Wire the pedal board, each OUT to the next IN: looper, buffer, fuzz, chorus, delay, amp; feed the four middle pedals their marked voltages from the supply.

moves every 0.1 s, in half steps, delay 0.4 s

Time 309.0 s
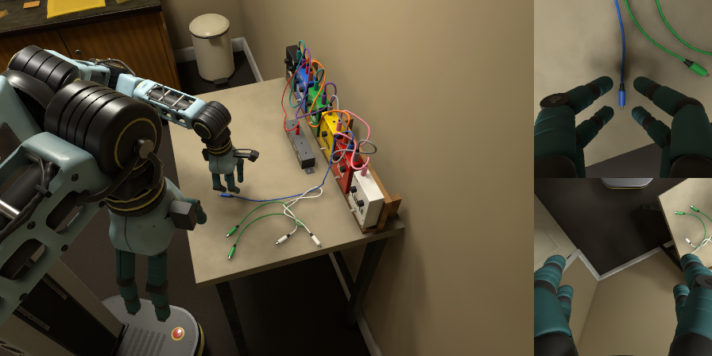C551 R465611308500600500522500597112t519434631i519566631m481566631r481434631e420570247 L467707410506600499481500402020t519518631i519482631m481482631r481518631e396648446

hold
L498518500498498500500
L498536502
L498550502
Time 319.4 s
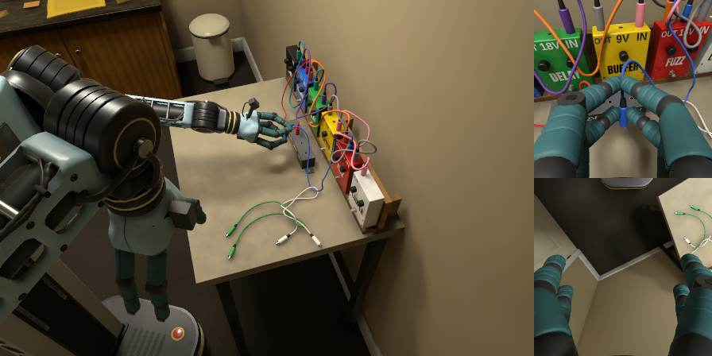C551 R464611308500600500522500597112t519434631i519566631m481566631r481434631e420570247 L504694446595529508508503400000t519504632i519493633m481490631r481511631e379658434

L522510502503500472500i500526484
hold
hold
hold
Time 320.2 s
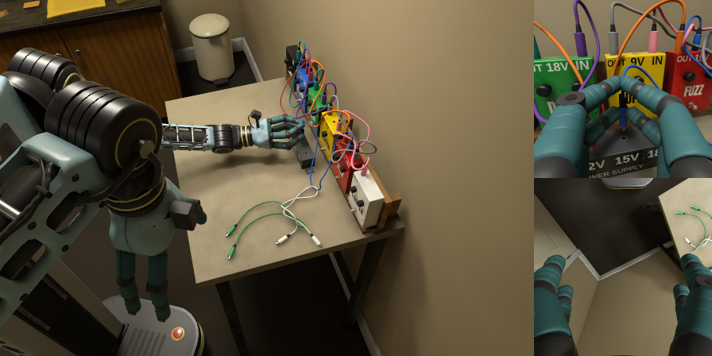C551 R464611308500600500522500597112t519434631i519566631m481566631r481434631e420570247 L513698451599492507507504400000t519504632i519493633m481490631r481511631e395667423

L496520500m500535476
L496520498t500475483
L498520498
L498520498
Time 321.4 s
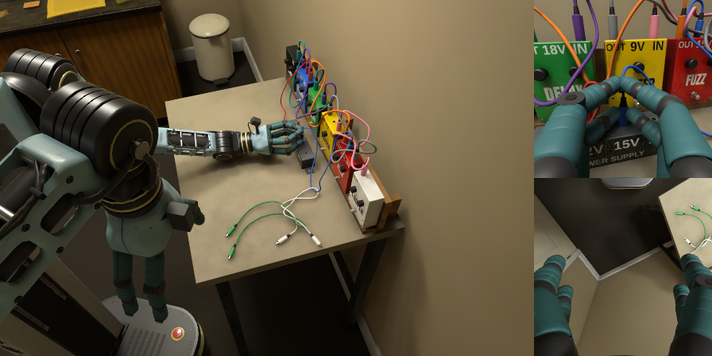C551 R464611308500600500522500597112t519434631i519566631m481566631r481434631e421570247 L513704451599491507507504400000t519503631i519493632m481491631r481510630e399667422

L498508500
L498504500
L498500500
L498498498
L498496498
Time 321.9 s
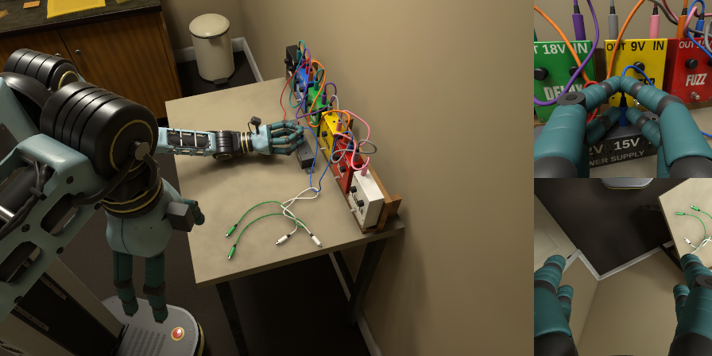C551 R464611308500600500522500597112t519434631i519566631m481566631r481434631e420570247 L513703451599492507507503400000t519503631i519493632m481491631r481510630e399667422

hold
hold
L498498498
hold
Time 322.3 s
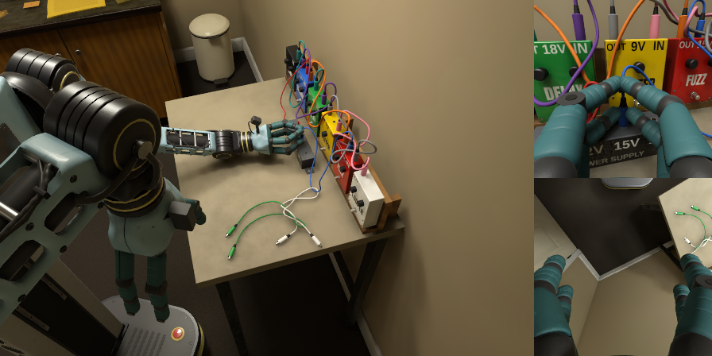C551 R464611308500600500522500597112t519434631i519566631m481566631r481434631e420570247 L513703451599493507507503400000t519503631i519493632m481491631r481510630e398667422

hold
Lm500534476
Lt500484489i500528481m500526484r500474485
Lt500500496i500508493m500508495r500492495
Lt500512499i500491498m500494500r500505500
Lt500513500i500488499m500492500r500507500
Li500488501m500492500r500507501
L498498500t500505501i500494501r500504501
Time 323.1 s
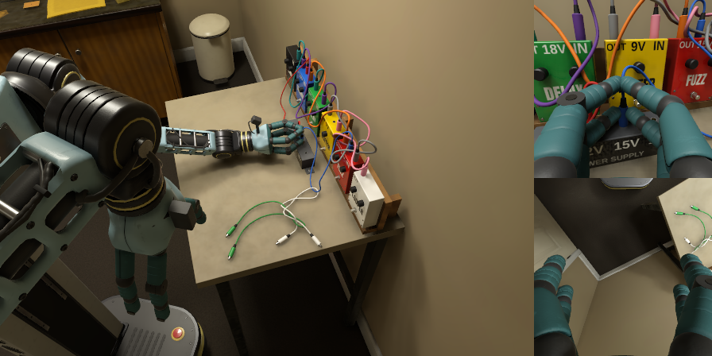C551 R464611308500600500522500597112t519434631i519566631m481566631r481434631e420570247 L513703451599493507507503400000t519504631i519494632m481491631r481511630e398667422

Lm500498501
Lm500501500
hold
Lm500501500r500499500
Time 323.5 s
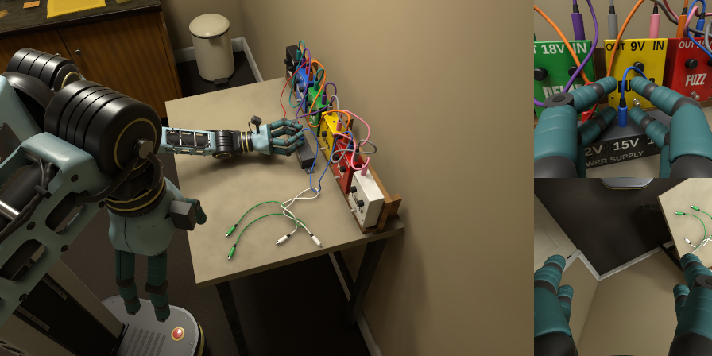C551 R464611308500600500522500597112t519434631i519566631m481566631r481434631e420570247 L513703451599493507507503400017t519517631i519484630m481483631r481517631e398667422

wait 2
L476486497500504502500
L458474493502512504500
L449464490501532512500e440456568
L451462486502552520500m500501500r500499500
L458464481503568527500t500495499i500507498m500508498r500492498
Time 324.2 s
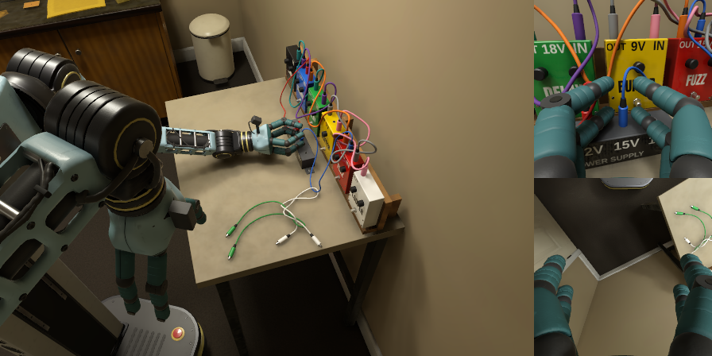C551 R464611308500600500522500597112t519434631i519566631m481566631r481434631e420570247 L513703451600493507507503400018t519518631i519483631m481483631r481517631e397667423

L464468476507576529500t500499500i500501500m500501500r500499500
L471470471509578531500t500494498i500509497m500509497r500491497
L476472465513578532500t500501501i500498501m500498501r500503501
L478472459517578530500t500501501r500503501
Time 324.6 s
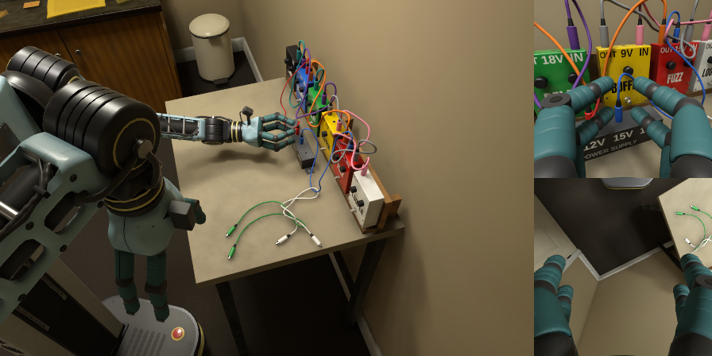C551 R464610308500600500522500597112t519434631i519566631m481566631r481434631e420570247 L505698449599502485485503401016t519517631i519484631m481484631r481515631e388658436

L481472456521578529500t500502501
L483470452523578527500
L488472448527576525500
L490474445530576523500
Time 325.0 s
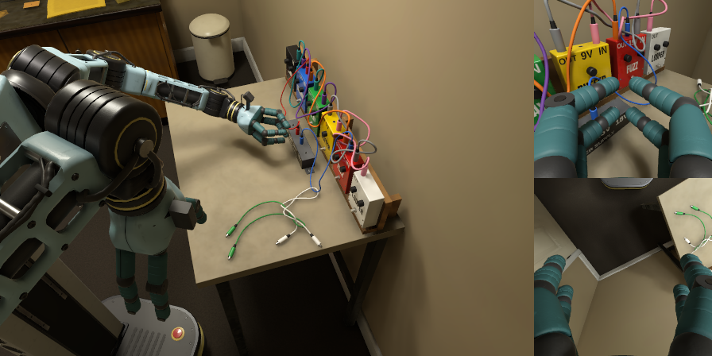C551 R464611308500600500522500597112t519434631i519566631m481566631r481434631e420570247 L501694443583519447446503416012t519515631i519487630m481487630r481513630e396640452

L492474443534574520500
L495476441536574516500
L497480437539574514500
L501482434541574511500
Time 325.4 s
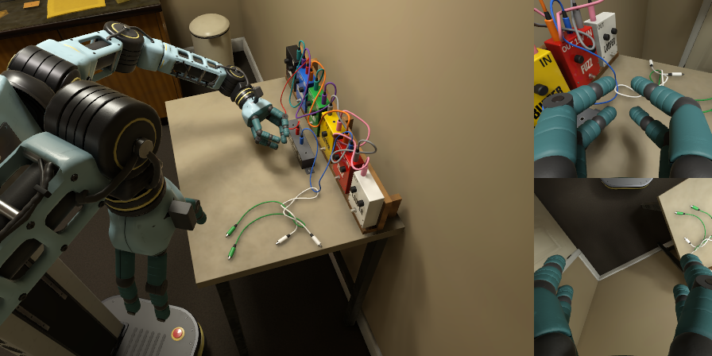C551 R464611308500600500522500597112t519434631i519566631m481566631r481434631e420570247 L499691434552536422416502446014t519515631i519485631m481485631r481515631e410629455

L504484432542574505500
L506486432540574500500
L506490432539574496500
L505492434537574494500
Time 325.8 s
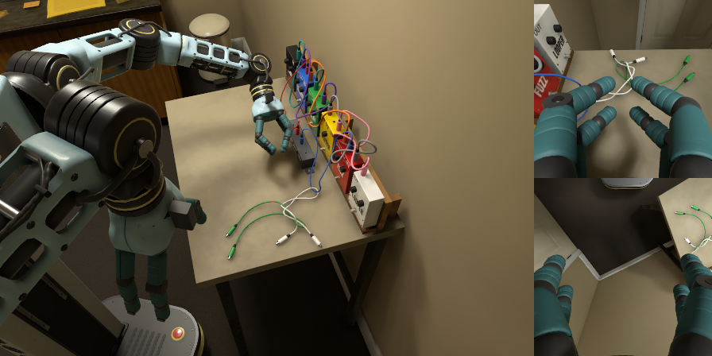C551 R464611308500600500522500597112t519434631i519566631m481566631r481434631e420570247 L498688424515555418401502483014t519515631i519485631m481485631r481515631e421629452

L505494438533576492500
L504496442532576487500
L504500446528578485500
L504502450524578483500
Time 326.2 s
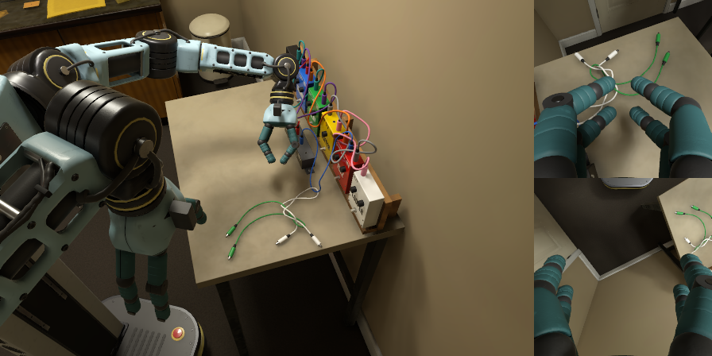C551 R464611308500600500522500597112t519434631i519566631m481566631r481434631e420570247 L498688413484571431403502524014t519515631i519485631m481485631r481515631e432631445

L501502456520578482500
L500504460518578482500
L500504464514578481500
L500506466512578481500
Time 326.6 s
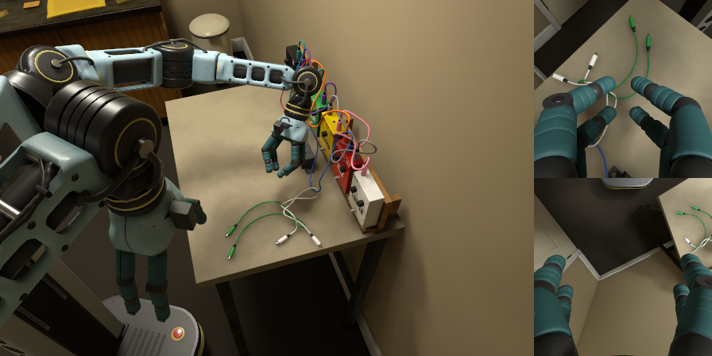C551 R464611308500600500522500597112t519434631i519566631m481566631r481434631e420570247 L499688405465582454422501562014t519515631i519485631m481485631r481515631e442632436

L501506470510580481500
L501508474508580481500
L503508476504580480500
L502512478502580482500
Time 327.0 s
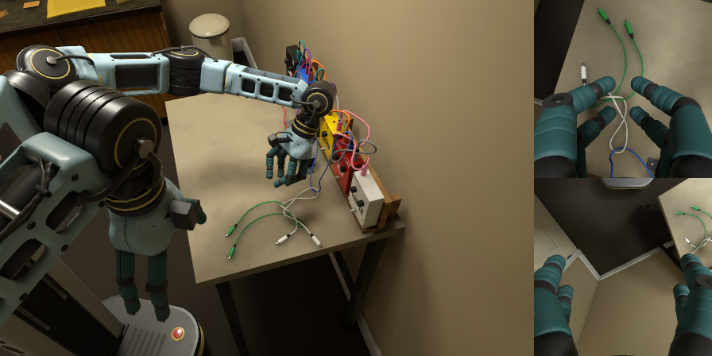C551 R464611308500600500522500597112t519434631i519566631m481566631r481434631e420570247 L499689400459589478455501589014t519515631i519485631m481485631r481515631e447631430

L502512482500580482500
L504514484498580482500
L504514484496580483500
L506516487496580483500
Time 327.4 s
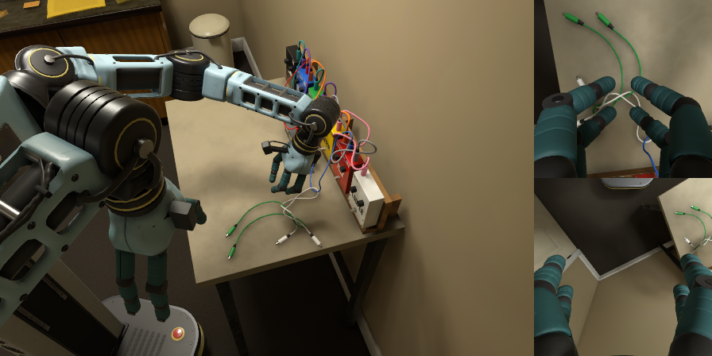C551 R464611308500600500522500597112t519434631i519566631m481566631r481434631e420570247 L500691397464593498498501600014t519515631i519485631m481485631r481515631e449631427

L505518491494580485500
L507520493491580487500
L507522495491582489500
L508524497489582489500
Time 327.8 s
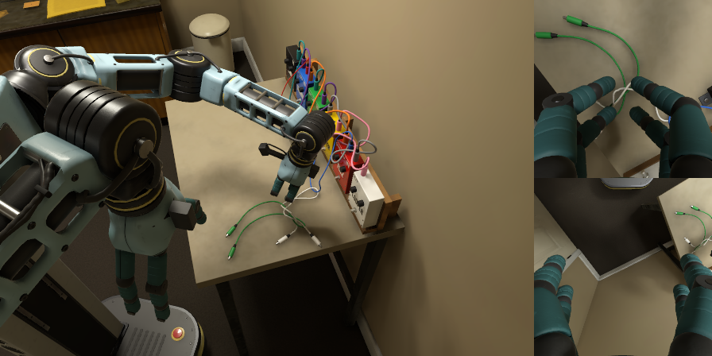C551 R464611308500600500522500597112t519434631i519566631m481566631r481434631e420570247 L501694395475596511541501591014t519515631i519485631m481485631r481515631e449631427

L506524501489578489500
L504516502491556493500
L500508500494532495500
hold
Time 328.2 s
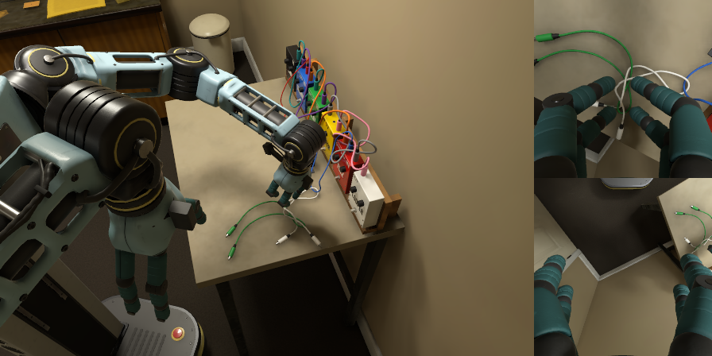C551 R464611308500600500522500597112t519434631i519566631m481566631r481434631e420570247 L503698394487598515576501565014t519515631i519485631m481485631r481515631e448631429

hold
hold
hold
L494516501500490500500
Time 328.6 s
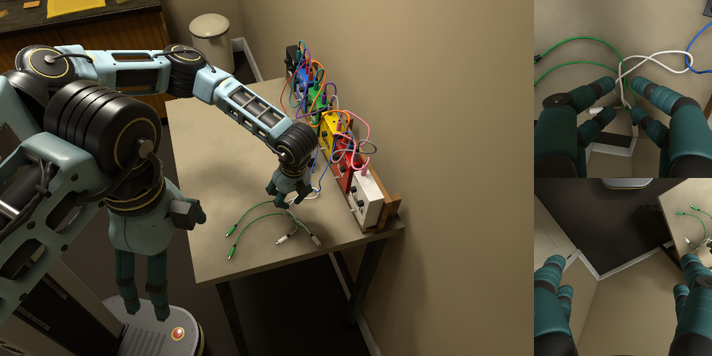C551 R464611308500600500522500597112t519434631i519566631m481566631r481434631e420570247 L504700395493599513590500544014t519515631i519485631m481485631r481515631e447631431

L492534501500480500500
L492546501500480500500
L494546501
L496540500
L496530500
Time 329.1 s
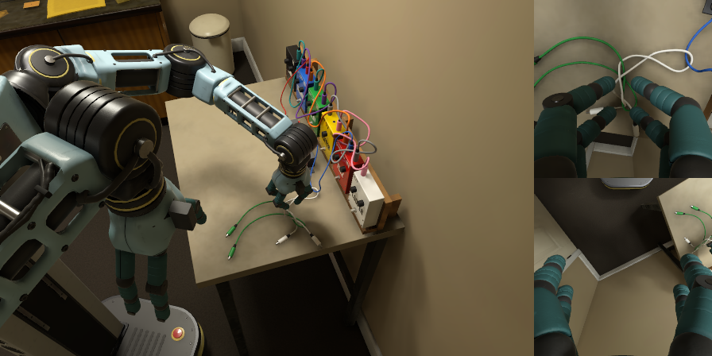C551 R464611308500600500522500597112t519434631i519566631m481566631r481434631e420570247 L504701395493599513589500546014t519515631i519485631m481485631r481515631e446632431

hold
hold
hold
L498500498t500495500i500505500m500505500r500495500
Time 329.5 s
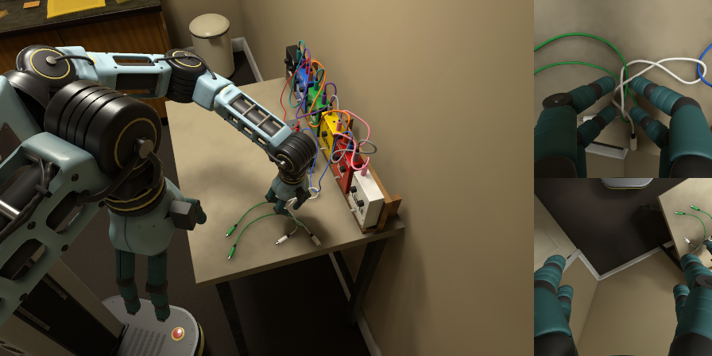C551 R464611308500600500522500597112t519434631i519566631m481566631r481434631e420570247 L503708395492599512585500552014t519515631i519485631m481485631r481515631e446634430

hold
Lt500495500i500505500m500505500r500495500
Lt500495500i500505500m500505500r500495500
Lt500495500i500505500m500505500r500495500
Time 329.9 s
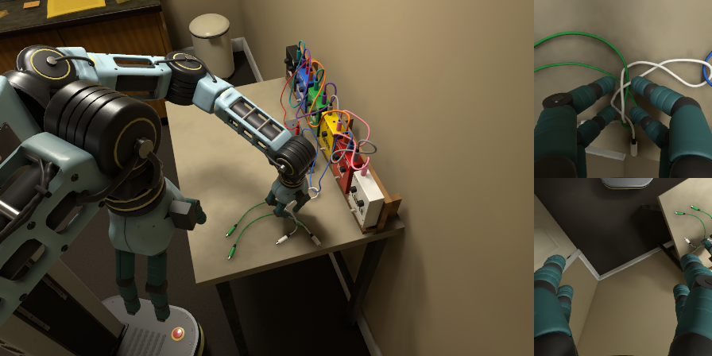C551 R464611308500600500522500597112t519434631i519566631m481566631r481434631e420570247 L503710395492599512585500552014t519515631i519485631m481485631r481515631e446635430

Lt500495500i500505500m500505500r500495500
Lt500495500i500505500m500506500r500494500
Lt500495500i500505500m500507499r500493499
Lt500494500i500506500m500508499r500492499
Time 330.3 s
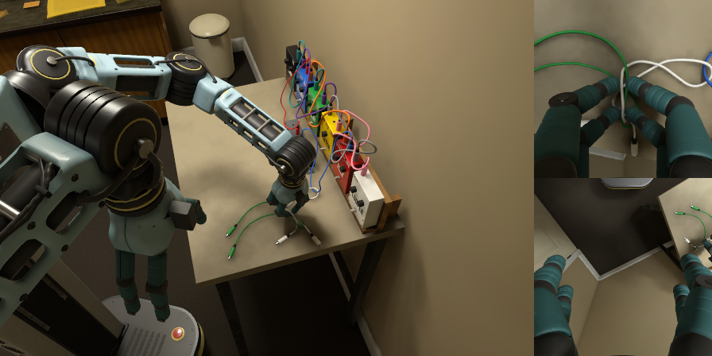C551 R464611308500600500522500597112t519434631i519566631m481566631r481434631e420570247 L503710395492599512585500552002t519509631i519491631m481491631r481509631e446635429

Lt500497498i500504498m500506497r500494497
Lt500493496i500511495m500513494r500488494
Lt500489495i500517492m500518492r500482492
Lt500488495i500518492m500520491r500480491
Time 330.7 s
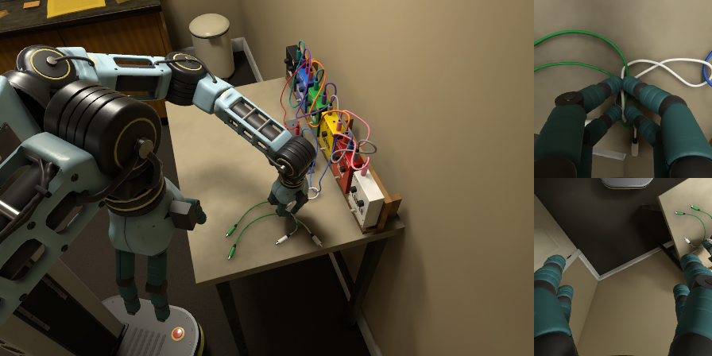C551 R464611308500600500522500597112t519434631i519566631m481566631r481434631e420570247 L503710395492599512585500552000t519505632i519492633m481492633r481509633e446635429

Lt500488495
Li500518491m500520490
hold
hold
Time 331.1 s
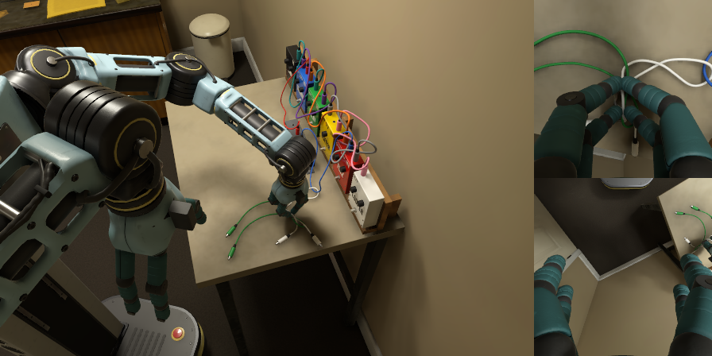C551 R464611308500600500522500597112t519434631i519566631m481566631r481434631e420570247 L503710395492599512585500552000t519504632i519493633m481492633r481508633e446635429

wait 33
L498496500
L498488502
L498476502
L501458506
L503442512
L504426517
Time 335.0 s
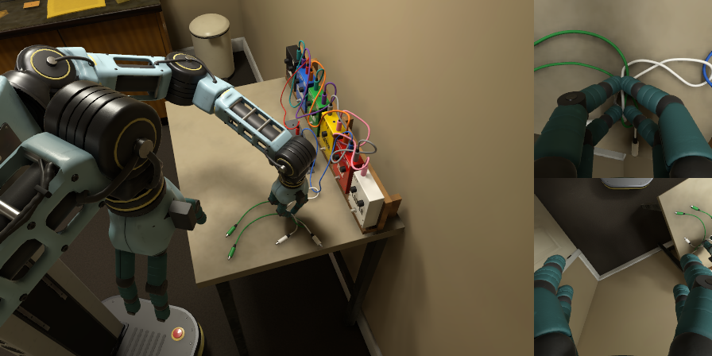C551 R464611308500600500522500597112t519434631i519566631m481566631r481434631e420570247 L503710395492599512585500552000t519504632i519493633m481492633r481508633e446635430

L502420520
L498422520
L496432516
L495454511
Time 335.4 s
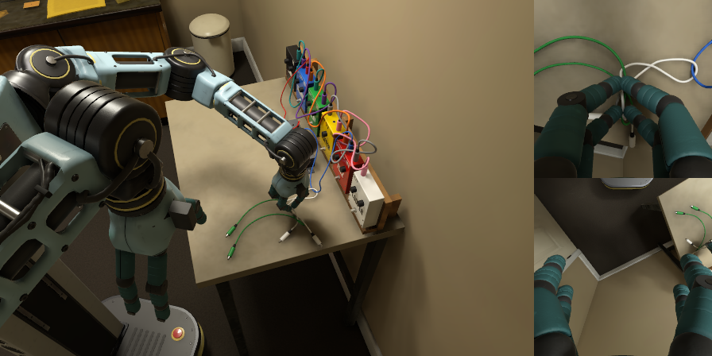C551 R464611308500600500522500597112t519434631i519566631m481566631r481434631e420570247 L504702397493599512585500553000t519504632i519493633m481492633r481508633e446632432

hold
hold
hold
hold
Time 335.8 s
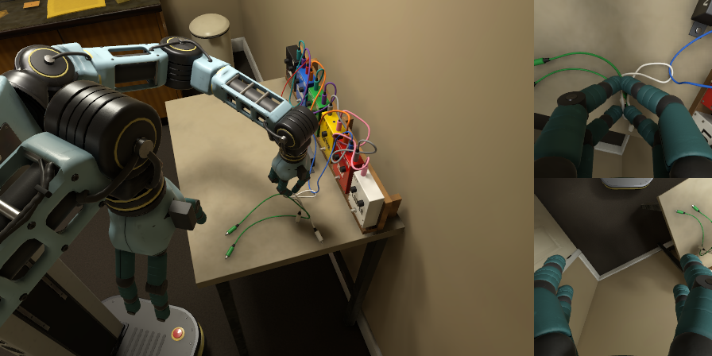C551 R464611308500600500522500597112t519434631i519566631m481566631r481434631e420570247 L504691400493599512585500552000t519504632i519493633m481492633r481508633e445628436

hold
hold
hold
L498498498
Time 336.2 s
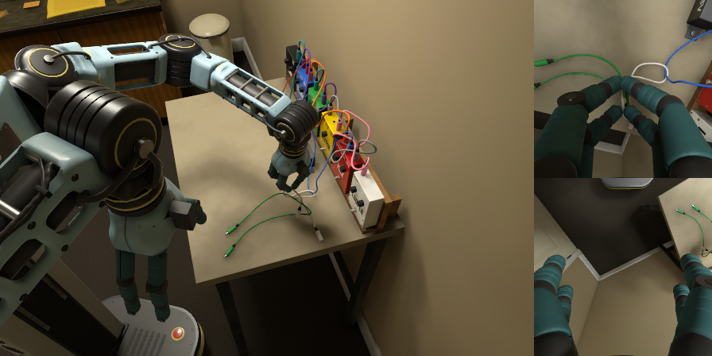C551 R464611308500600500522500597112t519434631i519566631m481566631r481434631e420570247 L504690400492599512585500553000t519504632i519493633m481492633r481508633e445627436

hold
hold
hold
hold
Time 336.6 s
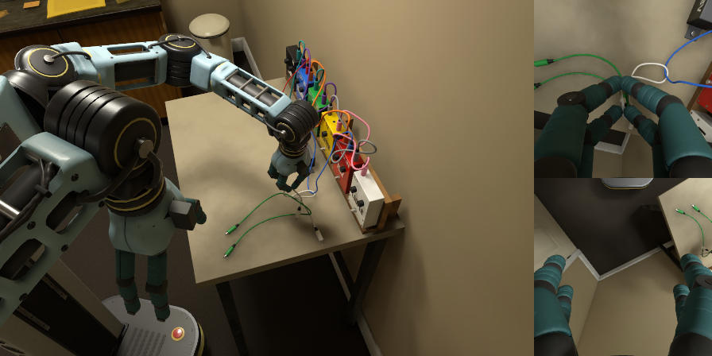C551 R464611308500600500522500597112t519434631i519566631m481566631r481434631e420570247 L504690400492599512585500553000t519504632i519493633m481492633r481508633e445627436

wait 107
L502488502
L507476507
L519460514
L526450521
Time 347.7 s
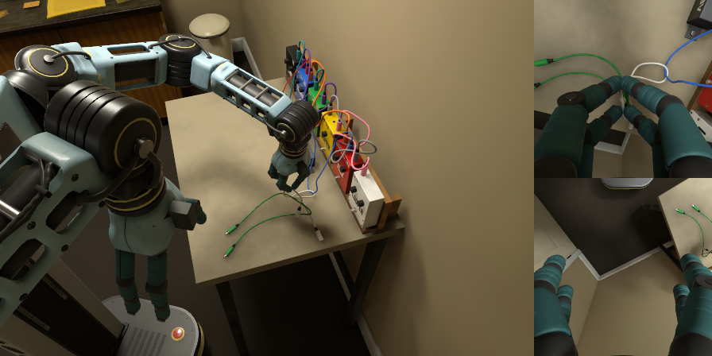C551 R464611308500600500522500597112t519434631i519566631m481566631r481434631e420570247 L504690400492599512585500553000t519504632i519493633m481492633r481508633e445627436

L528446523
L526448521
L517462514
hold
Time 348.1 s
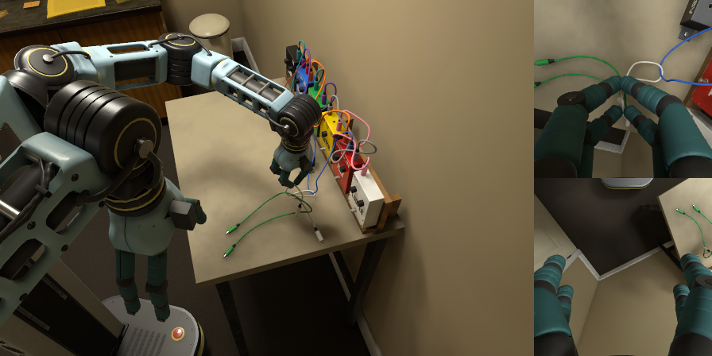C551 R464611308500600500522500597112t519434631i519566631m481566631r481434631e420570247 L506685402492599512585500553000t519504632i519493633m481492633r481508633e446626436

hold
hold
hold
L498498498
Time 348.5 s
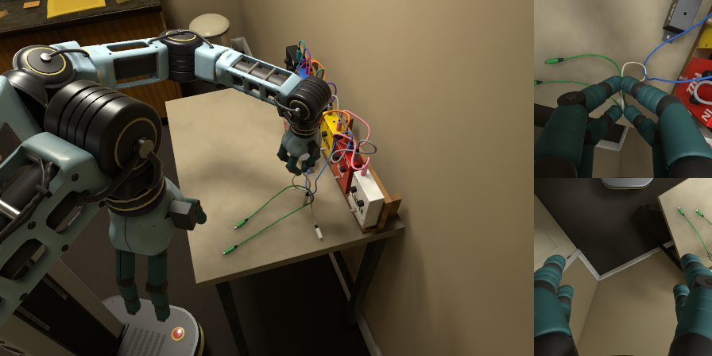C551 R464611308500600500522500597112t519434631i519566631m481566631r481434631e420570247 L510679405492599512585500553000t519504632i519493633m481492633r481508633e447623435

hold
hold
hold
hold
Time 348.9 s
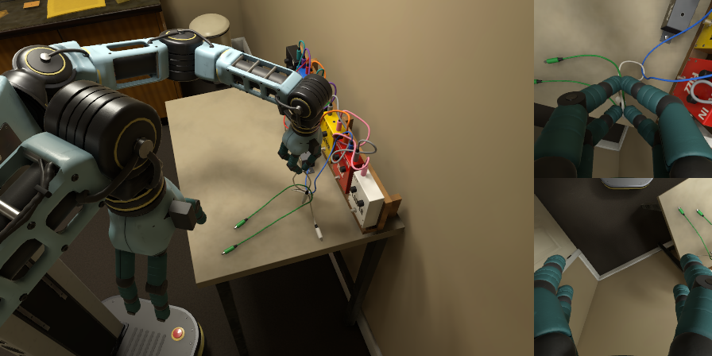C551 R464611308500600500522500597112t519434631i519566631m481566631r481434631e420570247 L510679405492599512585500553000t519504632i519493633m481492633r481508633e447623435

hold
hold
hold
hold
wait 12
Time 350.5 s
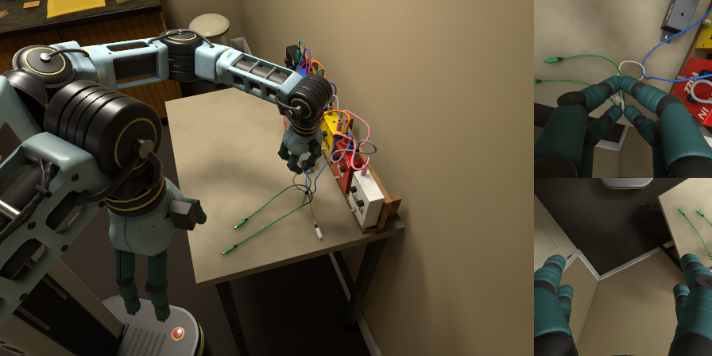C551 R464611308500600500522500597112t519434631i519566631m481566631r481434631e420570247 L510679405492599512585500553000t519504632i519493633m481492633r481508633e447623435

hold
hold
hold
hold
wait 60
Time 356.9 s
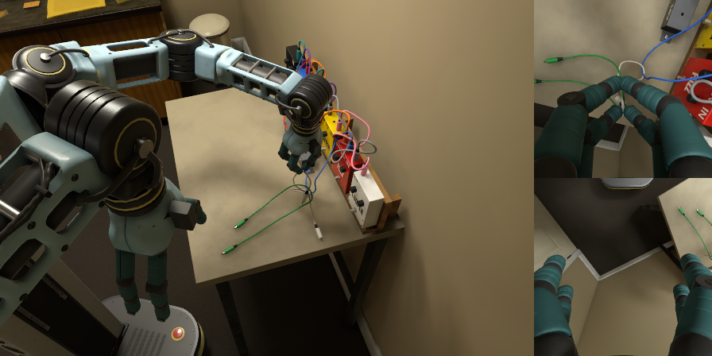C551 R464611308500600500522500597112t519434631i519566631m481566631r481434631e420570247 L510679405492599512585500553000t519504632i519493633m481492633r481508633e447623435

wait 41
L498498500498484498500
L498496500494468495500
L500496500491456493500
L500496500491452491500
L500496500491450489500
L498496500491450489500
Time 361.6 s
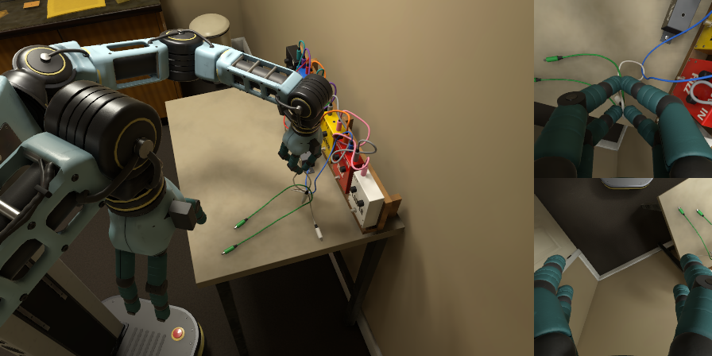C551 R464611308500600500522500597112t519434631i519566631m481566631r481434631e420570247 L510679405492599511581500558000t519504632i519493633m481492633r481508633e447623435

L500496498491450489500
L500494498491450489500
L500496498493450487500
L500496498493448487500
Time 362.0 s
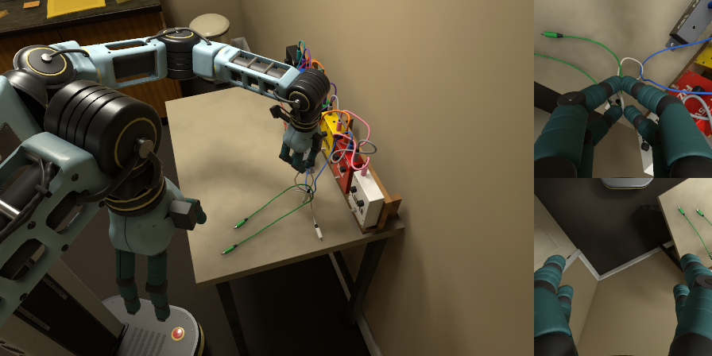C551 R464611308500600500522500597112t519434631i519566631m481566631r481434631e420570247 L511679405496600504563499577000t519504632i519493633m481492633r481508633e445624437

L502496496496448485500
L502496496495448487500
L503496494496450485500
L504496496498450486500
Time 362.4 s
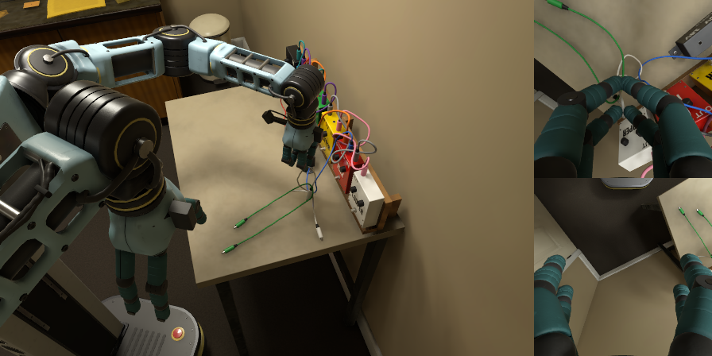C551 R464611308500600500522500597112t519434631i519566631m481566631r481434631e420570247 L511678404502600500539499592000t519504632i519493633m481492633r481508633e442624440

L505496494498450486500
L505496494499452488500
L502498496499466490500
L500498498501480494500
